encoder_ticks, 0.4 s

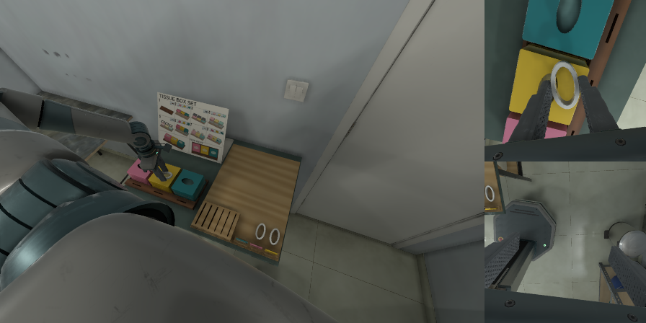R joints 105 69 -70 139 -60 107 -104, 351 -329 551, 0 0 -100, 0 -100 0, 128. L joints 11 91 -59 112 69 -46 -25, 314 577 120, 0 -1 -100, -81 -58 0, 39. Torso joints 922. Base. Camera 116 39 838, 50 30 -81, 52 -86 0
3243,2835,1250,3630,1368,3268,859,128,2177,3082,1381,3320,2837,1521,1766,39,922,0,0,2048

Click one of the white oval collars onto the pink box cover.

3243,2834,1250,3630,1368,3268,859,128,2162,3113,1373,3130,3066,1586,1269,28,922,0,0,2048
